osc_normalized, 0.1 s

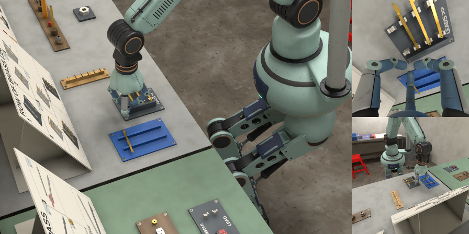R 493 189 840, 0 -1 -100, -71 71 -1, 16, tips 0 -16 133, 14 8 133, -14 9 133. Camera 614 1378 2005, -15 -69 -71, -98 18 4

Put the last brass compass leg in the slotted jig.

[0.025, 0.135, -0.004, 0.002, -0.005, -0.023, 0.77, 0.000, 0.000, 0.000, 0.000, 0.000, 0.000, 0.000, 0.000, 0.000]
